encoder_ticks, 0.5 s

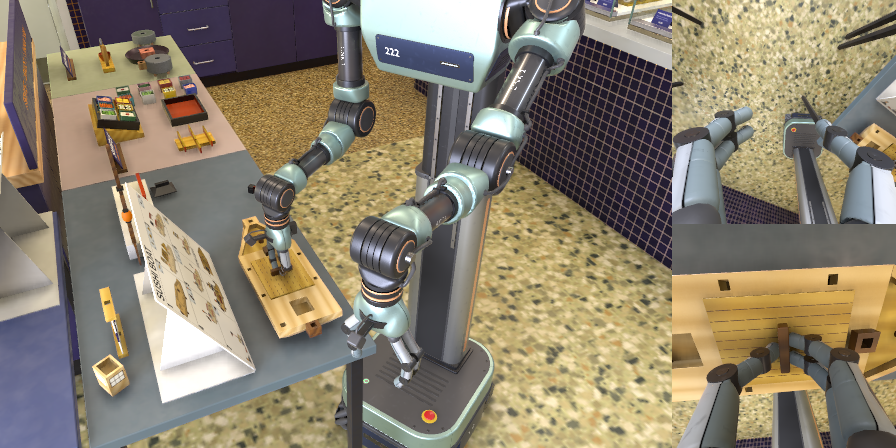R joints -5 -4 89 -7 -86 119, 378 -228 78, -3 -5 -100, -48 -88 6, 5, tips 0 -11 145, 12 11 146, -12 11 146. L joints 50 0 49 0 -100 90, 655 237 303, 0 0 -100, 0 -100 0, 69, tips 0 44 146, 12 -42 147, -12 -42 147. Torso joints 928. Base. Camera 1178 551 1024, -64 -48 -59, -59 81 -2
1992,2007,3058,1972,1074,3400,5,0,-11,145,12,11,146,-12,11,146,2622,2047,2608,2047,915,3072,69,0,44,146,12,-42,147,-12,-42,147,928,0,0,2048

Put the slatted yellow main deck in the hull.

1996,2008,3030,1973,1097,3403,0,0,11,132,12,-7,137,-12,-9,136,2621,2047,2608,2047,915,3072,70,0,43,146,12,-43,147,-12,-43,147,928,0,0,2048
